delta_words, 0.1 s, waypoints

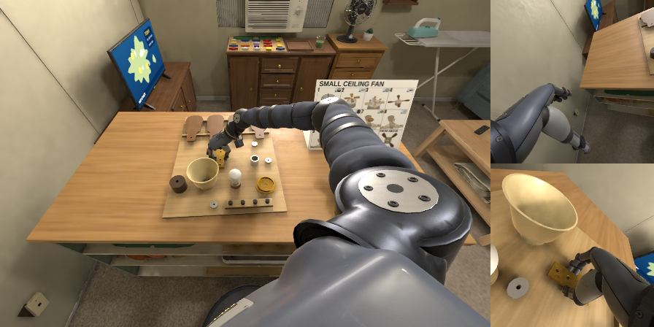R -111 622 543, 0 100 0, -100 0 -6, 28, tips 15 25 124, 24 67 125, 5 67 125, -10 40 59, -21 39 54. L -466 283 -36, 0 100 0, 64 0 -77, 96, tips 15 12 123, 21 -106 124, 4 -106 125, -13 -107 122, -28 -104 102. Base. Head -40 50. Camera 646, 0 77 64, 100 0 0

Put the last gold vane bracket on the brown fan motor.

R up 5 close 15t504536485i498480493m500481492r500501498l501500500 L up 1 B500500500 E504498
